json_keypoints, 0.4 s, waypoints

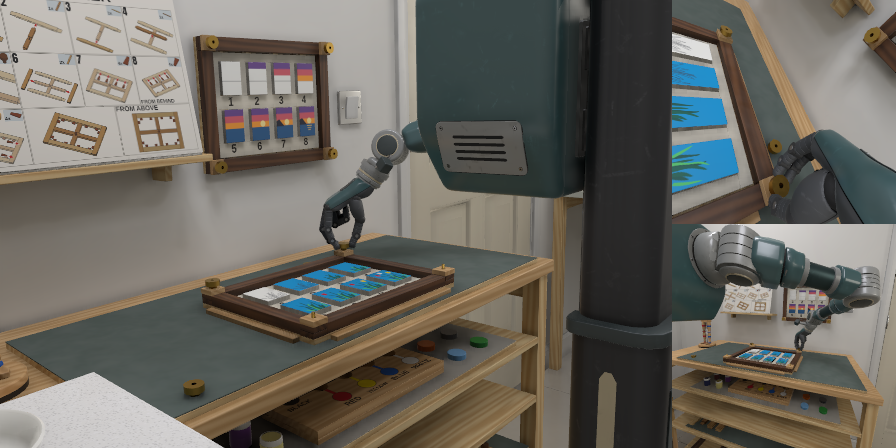R 567 -244 66, 0 0 -100, 74 67 0, 18, tips 15 30 124, 24 63 125, 6 63 125, -10 42 57, -22 42 51. Base. Camera -318 698 357, 68 -71 -19, -73 -69 -4
{"arm": {"points": [567.0, -244.6, 186.1, 552.7, -257.2, 66.2, 580.5, -231.8, 66.1], "thumb": [14.8, 30.4, 123.9], "index": [24.0, 62.9, 125.1], "middle": [6.2, 63.2, 124.9], "ring": [-10.3, 41.7, 56.5], "little": [-21.8, 41.8, 51.1]}, "base": [0.0, 0.0, 0.000]}

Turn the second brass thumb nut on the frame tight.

{"arm": {"points": [566.6, -245.0, 185.4, 554.8, -247.0, 65.5, 577.4, -241.9, 65.4], "thumb": [16.8, 41.3, 120.8], "index": [23.0, 55.9, 123.1], "middle": [6.2, 57.7, 122.9], "ring": [-10.2, 42.8, 55.5], "little": [-21.2, 41.1, 51.7]}, "base": [0.0, 0.8, 0.001]}
